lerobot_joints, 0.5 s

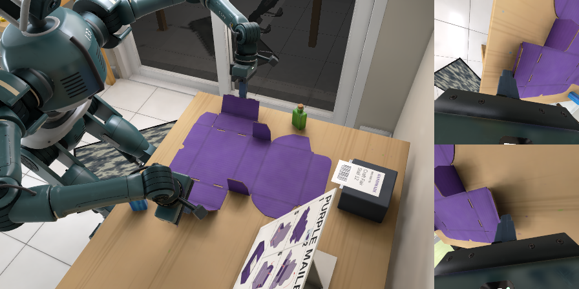R joints 92 49 -96 84 -73 75 -147, 524 -227 50, 0 31 -95, 0 -95 -31, 0. L joints 96 47 -102 86 -70 72 -144, 520 208 51, 0 -32 -95, 1 -95 32, 0. Torso joints 250. Base. Camera 854 -636 852, -31 59 -74, 92 38 -9
{"right_j1.pos": 91.8, "right_j2.pos": 48.9, "right_j3.pos": -95.9, "right_j4.pos": 84.4, "right_j5.pos": -73.0, "right_j6.pos": 75.2, "right_j7.pos": -147.3, "right_grip.pos": 0, "left_j1.pos": 95.8, "left_j2.pos": 47.3, "left_j3.pos": -101.5, "left_j4.pos": 86.4, "left_j5.pos": -70.5, "left_j6.pos": 71.7, "left_j7.pos": -144.4, "left_grip.pos": 0, "t1.pos": 249.7, "forward.pos": 0.0, "left.pos": 0.0, "turn_left.pos": 0.0}

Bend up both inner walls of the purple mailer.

{"right_j1.pos": 96.4, "right_j2.pos": 47.7, "right_j3.pos": -99.8, "right_j4.pos": 85.6, "right_j5.pos": -77.6, "right_j6.pos": 79.6, "right_j7.pos": -144.0, "right_grip.pos": 0, "left_j1.pos": 101.2, "left_j2.pos": 45.7, "left_j3.pos": -106.7, "left_j4.pos": 87.7, "left_j5.pos": -74.1, "left_j6.pos": 75.4, "left_j7.pos": -140.9, "left_grip.pos": 0, "t1.pos": 249.7, "forward.pos": 0.0, "left.pos": 0.0, "turn_left.pos": 0.0}
